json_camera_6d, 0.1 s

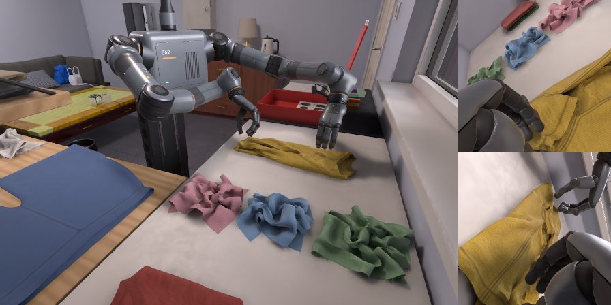R 64 -81 957, -20 98 -1, 91 18 -37, 22, tips 17 27 123, 25 67 125, 6 66 125, -14 67 121. L 323 -36 864, -1 88 47, 44 -42 79, 22, tips 17 -28 124, 25 -66 124, 6 -66 125, -14 -66 121. Base. Camera 1199, 0 -88 -47
{"right": {"position": [0.064, -0.081, 0.957], "rotation": [0.364, 0.080, 0.928, 0.910, 0.179, -0.373], "gripper": 0.022, "thumb": [0.017, 0.027, 0.123], "index": [0.025, 0.067, 0.125], "middle": [0.006, 0.066, 0.125], "ring": [-0.014, 0.067, 0.121]}, "left": {"position": [0.323, -0.036, 0.864], "rotation": [-0.896, -0.219, 0.386, 0.443, -0.420, 0.792], "gripper": 0.022, "thumb": [0.017, -0.028, 0.124], "index": [0.025, -0.066, 0.124], "middle": [0.006, -0.066, 0.125], "ring": [-0.014, -0.066, 0.121]}, "base": [0.000, 0.000, 0.000]}

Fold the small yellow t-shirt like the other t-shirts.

{"right": {"position": [0.063, -0.094, 0.948], "rotation": [0.346, -0.017, 0.938, 0.924, 0.177, -0.338], "gripper": 0.025, "thumb": [0.017, 0.026, 0.123], "index": [0.025, 0.067, 0.124], "middle": [0.006, 0.068, 0.125], "ring": [-0.014, 0.068, 0.121]}, "left": {"position": [0.317, -0.056, 0.867], "rotation": [-0.927, -0.187, 0.325, 0.375, -0.434, 0.820], "gripper": 0.023, "thumb": [0.017, -0.027, 0.123], "index": [0.025, -0.066, 0.124], "middle": [0.006, -0.066, 0.125], "ring": [-0.014, -0.067, 0.121]}, "base": [0.000, 0.000, 0.000]}
